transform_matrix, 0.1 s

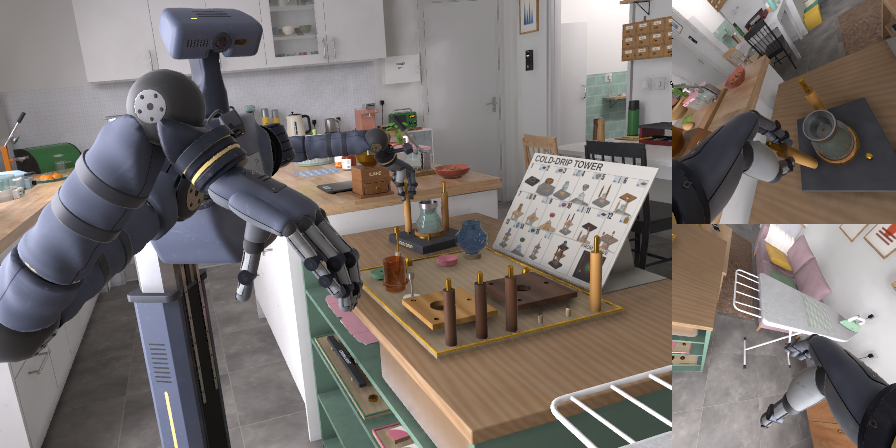R 374 -500 299, 0 0 -100, 100 0 0, 96, tips 15 -12 123, 21 106 124, 4 106 125, -13 107 122, -28 104 102. L 327 685 149, 1 3 -100, -49 -87 -4, 14, tips 15 -33 124, 24 -62 125, 6 -62 125, -10 -43 56, -22 -42 51. Base. Camera 564 -992 496, -27 93 -24, 96 25 -9
right matrix: 0.000 1.000 0.000 0.374 1.000 0.000 0.000 -0.500 0.000 0.000 -1.000 0.299; gripper: 0.096; thumb: 0.015 -0.012 0.123; index: 0.021 0.106 0.124; middle: 0.004 0.106 0.125; ring: -0.013 0.107 0.122; little: -0.028 0.104 0.102
left matrix: 0.872 -0.489 0.012 0.327 -0.489 -0.871 0.035 0.685 -0.006 -0.036 -0.999 0.149; gripper: 0.014; thumb: 0.015 -0.033 0.124; index: 0.024 -0.062 0.125; middle: 0.006 -0.062 0.125; ring: -0.010 -0.043 0.056; little: -0.022 -0.042 0.051
base: 0.000 0.000 0.000

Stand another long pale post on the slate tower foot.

left matrix: 0.872 -0.489 0.012 0.327 -0.489 -0.872 0.035 0.685 -0.007 -0.036 -0.999 0.142; gripper: 0.000; thumb: 0.016 -0.048 0.119; index: 0.023 -0.053 0.122; middle: 0.006 -0.055 0.122; ring: -0.011 -0.043 0.056; little: -0.022 -0.042 0.050
